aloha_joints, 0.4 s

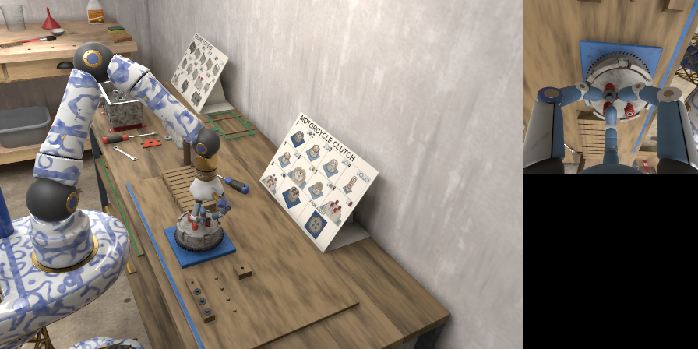R joints -42 35 -67 121 41 52 164, 430 -79 116, 0 -1 -100, -84 54 -1, 26, tips 0 -22 132, 18 10 133, -18 11 133. Torso joints 535. Base. Camera -36 -923 919, 51 66 -56, 82 -57 7
[-0.739, 0.603, -1.173, 2.113, 0.722, 0.904, 2.856, 0.18, 0.000, -0.022, 0.132, 0.018, 0.010, 0.133, -0.018, 0.011, 0.133, 0.535, 0.000, 0.000, 0.000]

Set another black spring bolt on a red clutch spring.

[-0.777, 0.594, -1.243, 2.110, 0.707, 0.946, 2.798, 0.18, 0.000, -0.021, 0.132, 0.019, 0.010, 0.133, -0.019, 0.011, 0.133, 0.535, 0.000, 0.000, 0.000]
